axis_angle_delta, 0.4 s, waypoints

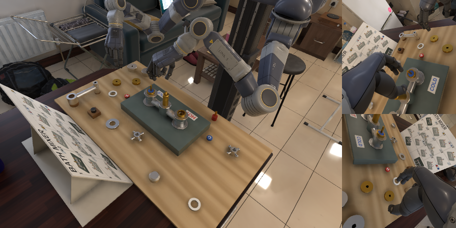R 439 -321 135, 1 1 -100, 71 71 1, 65, tips 15 8 125, 23 88 126, 6 88 126, -10 40 66, -21 39 60. L 445 -53 199, 3 -4 -100, -76 64 -4, 33, tips 15 -23 124, 24 -71 126, 6 -71 125, -10 -40 66, -21 -39 59. Base. Camera 938 414 713, -53 -43 -73, -68 72 7

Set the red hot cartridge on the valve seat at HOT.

right position: -3.6 5.0 -6.5; rotation: 0.96 -0.29 -0.02 0.6; gripper: 4.9; thumb: 0.1 1.3 -0.1; index: 0.0 -1.0 0.0; middle: 0.0 -1.0 -0.1; ring: 0.0 0.0 -0.1; little: 0.0 0.0 -0.1
left position: -5.8 8.8 -4.3; rotation: 0.04 0.01 -1.00 17.1; gripper: 3.3; thumb: 0.0 0.0 0.0; middle: 0.0 -0.1 0.0; ring: 0.0 0.0 0.0; little: -0.1 0.0 0.0
base: 0.0 0.0 0.0
